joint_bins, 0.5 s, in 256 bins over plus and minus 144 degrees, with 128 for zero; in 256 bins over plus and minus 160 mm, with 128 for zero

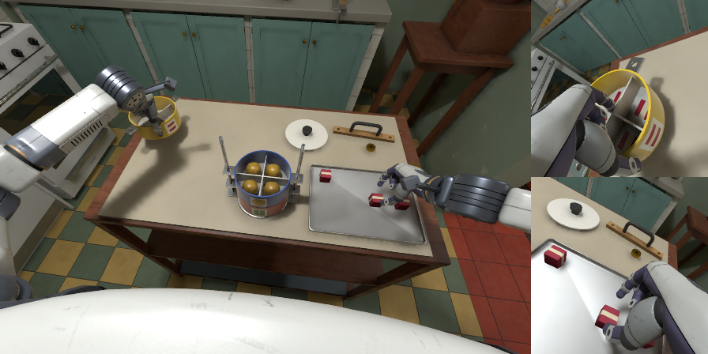R joints 91 75 -122 126 30 -39 86, 465 -262 76, 4 24 -97, 100 0 4, 25, tips 15 19 124, 15 75 125, 6 43 74, -10 40 66, -21 39 60. L joints 47 57 -48 93 37 -74 59, 617 414 101, 0 0 -100, -88 -48 0, 48, tips 16 -4 125, 15 -90 126, 6 -45 63, -10 -43 56, -22 -42 51. Torso joints 743. Base. Head 7 56. Camera 121 10 602, 56 7 -83, 13 -99 0

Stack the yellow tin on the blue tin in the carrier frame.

128 128 128 128 128 128 128 66 128 128 128 128 128 128 128 128 128 128 128 128 128 128 128 132 125 128 138 131 121 124 87 128 128 128 128 128 128 128 128 128 128 128 128 128 128 128 128 128 128 128 128 128
